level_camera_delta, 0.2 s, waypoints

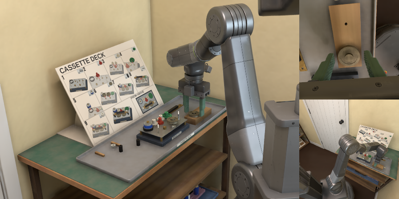R 141 684 1442, 0 100 0, 80 -1 -60, 56. Base. Camera 1531, -2 40 92, 100 4 0

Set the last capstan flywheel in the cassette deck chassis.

R500505500501500501500 B500500500
